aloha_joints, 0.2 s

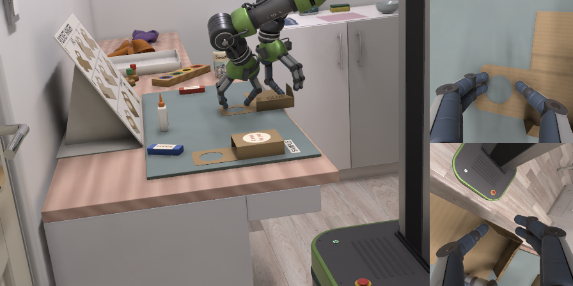R joints -39 -6 86 -14 -79 -92, 312 7 44, -30 32 -90, -61 66 44, 45, tips 0 -31 146, 12 30 147, -12 31 147. L joints -13 13 58 29 -97 3, 466 26 31, 17 -42 -89, -99 -8 -15, 45, tips 0 32 145, 12 -30 146, -12 -31 147. Torso joints 808. Base. Camera 683 1694 489, -8 -94 -32, -99 12 -10
[-0.226, 0.219, 1.007, 0.498, -1.688, 0.059, 0.36, 0.000, 0.032, 0.145, 0.012, -0.030, 0.146, -0.012, -0.031, 0.147, -0.672, -0.111, 1.504, -0.247, -1.382, -1.604, 0.35, 0.000, -0.031, 0.146, 0.012, 0.030, 0.147, -0.012, 0.031, 0.147, 0.808, 0.000, 0.000, 0.000]

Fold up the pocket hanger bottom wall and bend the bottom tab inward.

[-0.230, 0.214, 1.002, 0.494, -1.669, 0.057, 0.39, 0.000, 0.035, 0.146, 0.012, -0.030, 0.146, -0.012, -0.031, 0.146, -0.691, -0.116, 1.512, -0.249, -1.422, -1.441, 0.35, 0.000, -0.031, 0.146, 0.012, 0.031, 0.147, -0.012, 0.031, 0.147, 0.808, 0.000, 0.000, 0.000]
